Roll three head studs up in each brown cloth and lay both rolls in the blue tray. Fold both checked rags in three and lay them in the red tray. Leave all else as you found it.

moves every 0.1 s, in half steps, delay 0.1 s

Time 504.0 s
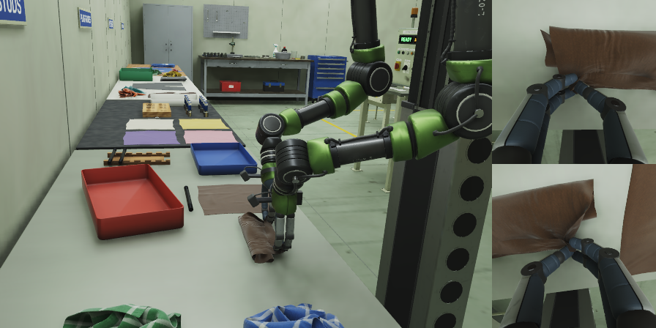C517 R518619522500600500489500599000t500491645i512502647m488503647e589527569 L523619480500600500489500599000t500508645i512496647m488497647e603530450

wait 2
R502498501 L500498500t500478488
Rt500516491i500489493m500488493 Lt500484490i500511493m500513492
R499498502t500500497i500506498m500505498 L501496498500498500500t500501497i500495498m500495498
R497498501500498500500t500485500i500521500m500520500 Lt500515500i500484500m500482500
R497496501t500480502 L501496498502496501500t500522502i500476501m500476501
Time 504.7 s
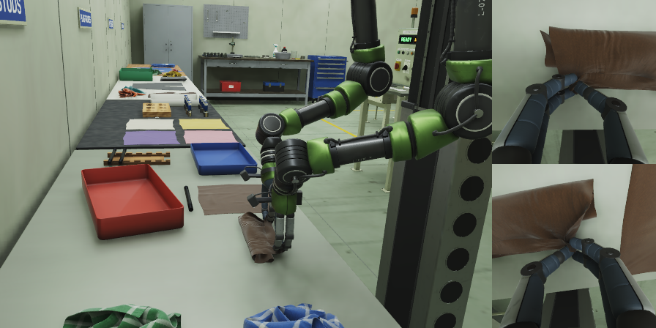C517 R518619522500600500489500599000t500492644i512503646m488504646e589527569 L523619480500600500489500599000t500508644i512495646m488496646e603530450

R497496501500496500500t500480502i500522501m500521501 L501498498t500520502i500479501m500479501
R496496501t500490500i500512500m500512500 L501498498t500510501i500488501m500489500
R496498501t500496500m500506500 L501498498499498502500t500503500i500496500
R496500501499498502500i500502500 L501498498499496502500
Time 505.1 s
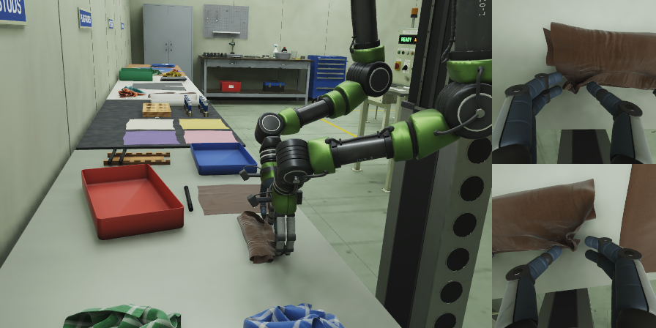C517 R517618522500600500487500599039t500471645i512527646m488527646e588528569 L523618480500600501487499599040t500529646i512472647m488473647e604530450

R497500503
R497502503500498500500t500501500 L501502498
R497504503500498500500 L501504498
R497506501 L501508498
